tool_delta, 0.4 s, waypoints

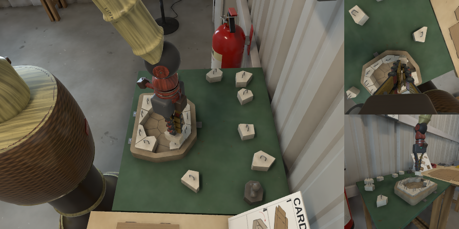R -56 654 438, 0 100 0, -50 0 -87, 3. Base. Camera 780, -7 80 60, 100 9 0

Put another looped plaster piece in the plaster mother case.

R463533511499500430497 B500500500
